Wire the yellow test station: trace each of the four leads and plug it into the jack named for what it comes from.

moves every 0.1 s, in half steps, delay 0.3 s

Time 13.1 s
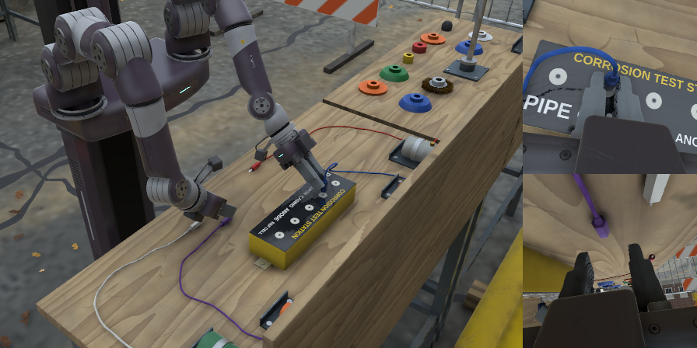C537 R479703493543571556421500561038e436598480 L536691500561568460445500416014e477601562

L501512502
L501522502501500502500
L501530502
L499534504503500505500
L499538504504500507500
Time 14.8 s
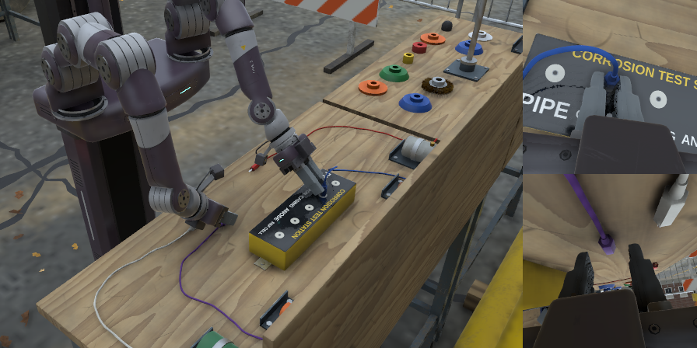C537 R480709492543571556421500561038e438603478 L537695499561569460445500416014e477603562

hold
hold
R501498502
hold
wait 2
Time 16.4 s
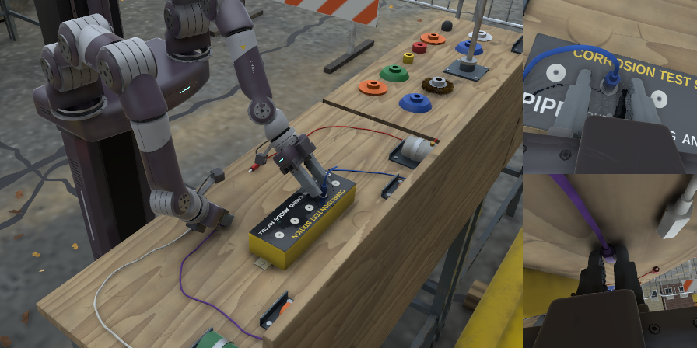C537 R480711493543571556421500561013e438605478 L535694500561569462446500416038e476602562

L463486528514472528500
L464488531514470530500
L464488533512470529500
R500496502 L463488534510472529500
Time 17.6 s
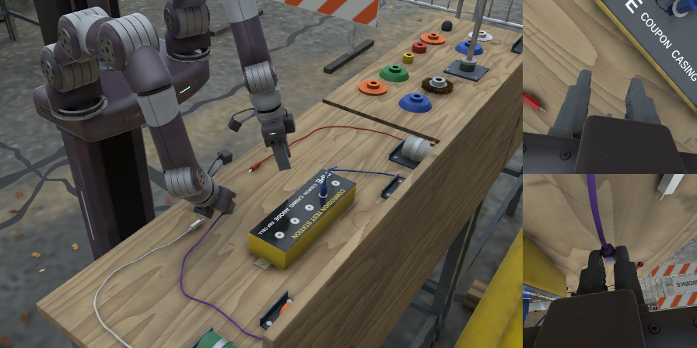C537 R481700492527578556410500544013e439596483 L515687518524597499497500400038e477579557

R505454497473472508500 L473496535495472530500
R505454497474474506500 L475498537495472532500
R506456493472474506500 L475500535493472531500
R507464487470474503500 L475502535491472529500
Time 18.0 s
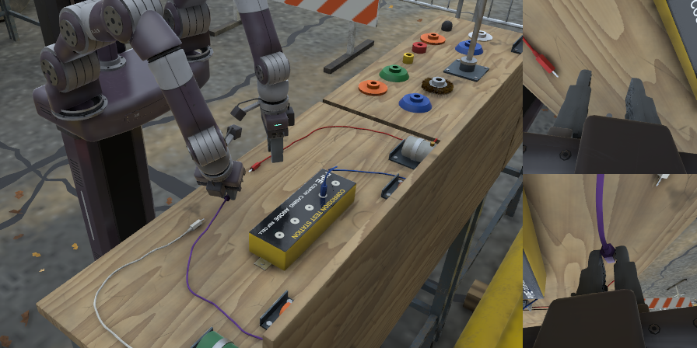C537 R482688491510590543402500521013e441583494 L508687526500600500520500402038e482577562

R512478482471474501500 L477506536490472526500
R515492479471474501500 L479508536488472526500
R518502477469476501500 L480510534487472528500
R519508480469476499500 L482512535486472525500
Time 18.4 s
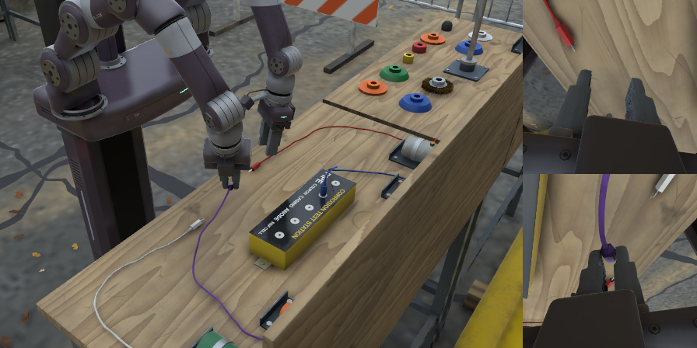C537 R484681489502596526400501505013e440578500 L504687532482598493537500407038e485576566

R519510482468476495500 L482516533484472525500
R518510484469478493500 L484520531484472523500
R518510484469478493500 L485524529482472523500
R518510486469478493500 L488528526480472522500
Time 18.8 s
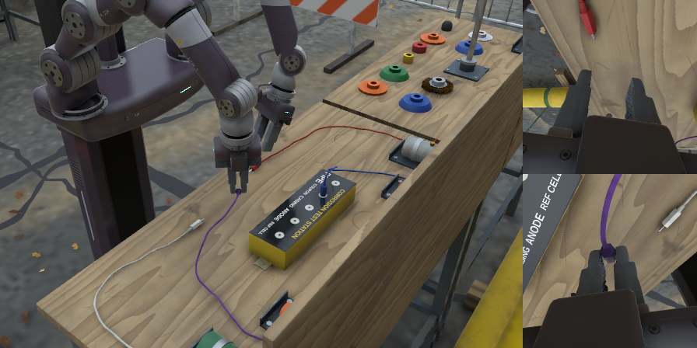C537 R488683484500600502401500484013e443577506 L499691540465591475557500418038e493578574

R518508486469478491500 L491534521478472522500
R518508486467478490500 L494538517479474520500
R517508488468478488500 L495534511482478514500
R518506486470478487500 L499528506488484509500
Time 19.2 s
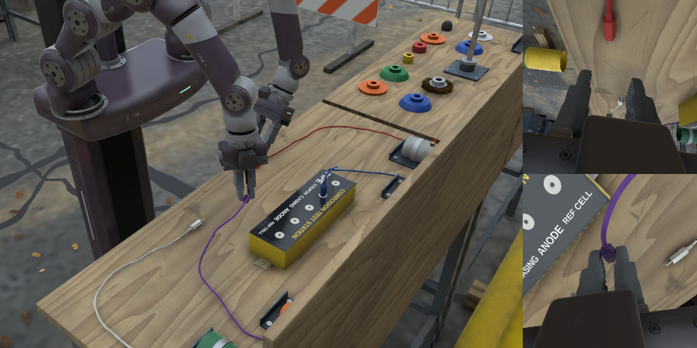C537 R492685481506598483405500470013e445578509 L497696545459581458571500430038e499583579

R516504485471478485500 L497516503
R516504485471478485500 L498506501
R515506487471478483500
R513504487472478481500
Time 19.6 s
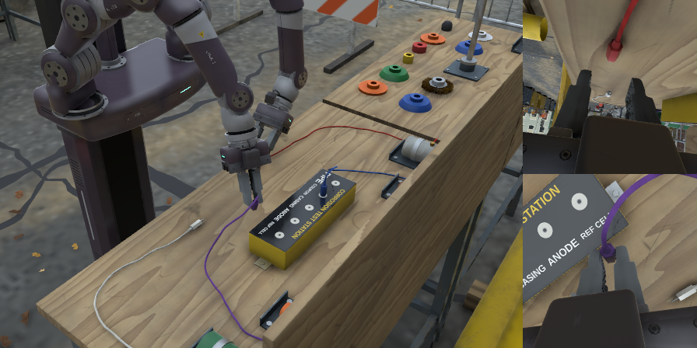C537 R496687478518592464411500455013e445579513 L497703547458571443580500440038e507594585

R514504485472480479500 L498498500500498500500
R516502483474482481500
R527502473482486488500e496536493
R537502464492494492500
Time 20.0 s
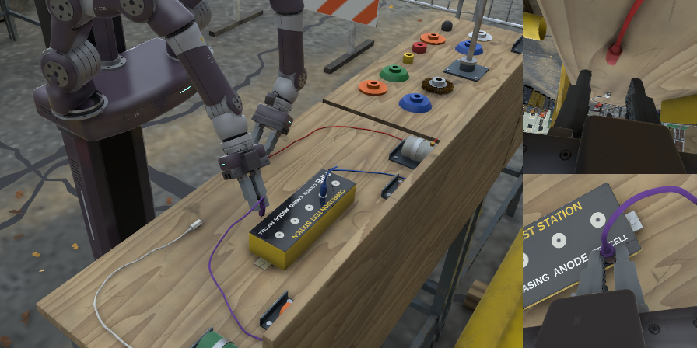C537 R500689475538578450420500440013e439588517 L497703547458571443581500441038e507595585

R535502465497498497500
R527498473
R514494485
hold
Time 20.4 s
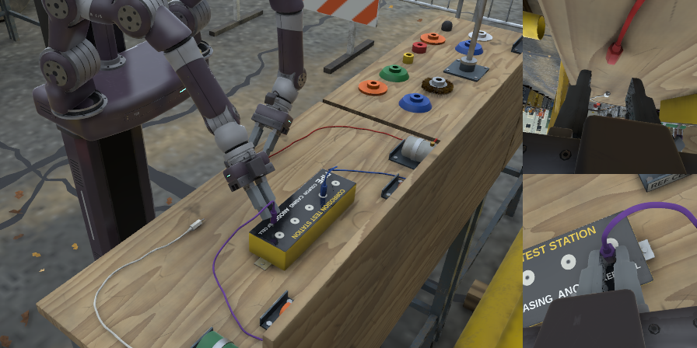C537 R507690469545571446424500435013e440594515 L497703547458571443581500441038e507595585

hold
hold
hold
hold
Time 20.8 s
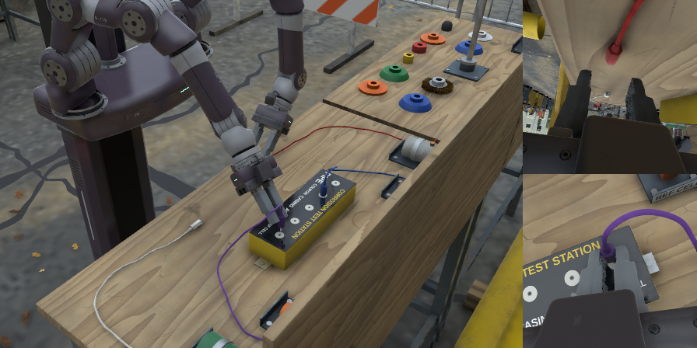C537 R509689467546571446424500435013e442595514 L497703547458571443581500441038e507595585

R496500499 L496498499
R494500499
L496498499
hold
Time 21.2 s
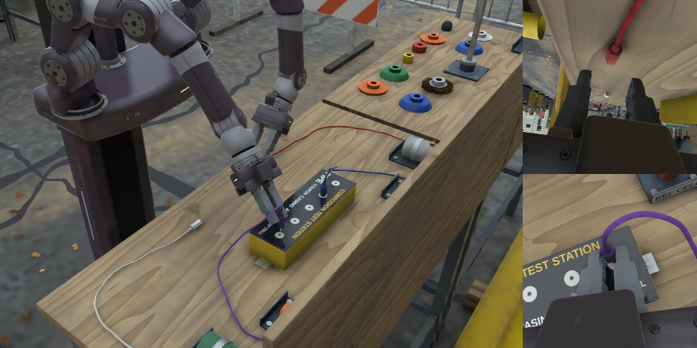C537 R509690467546571446424500435013e442595514 L497703547458571443581500441038e507595585

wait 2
R498502500
R496506499
R496508501
R498508501
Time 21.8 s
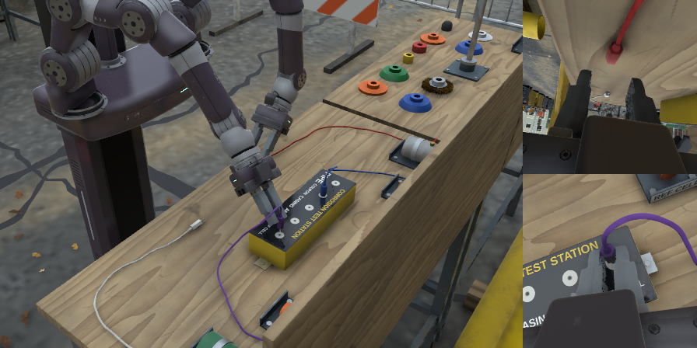C537 R509690467546571446424500435013e441595514 L497703546458571443581500441038e507595585

R498510501
R498510500
hold
hold
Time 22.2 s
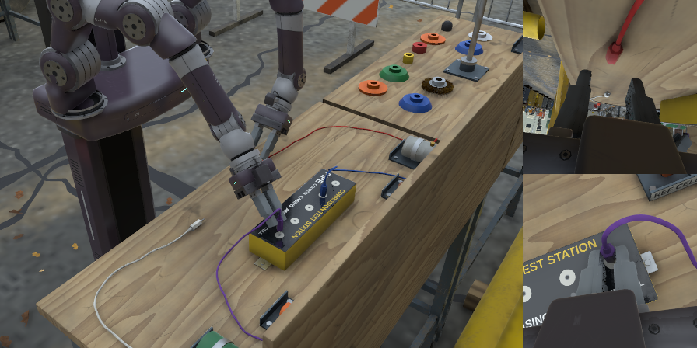C537 R509692467546571446424500435013e442597513 L497703546458571443581500441038e507595585

hold
hold
R498512500
R498522501
R498530501501500502500
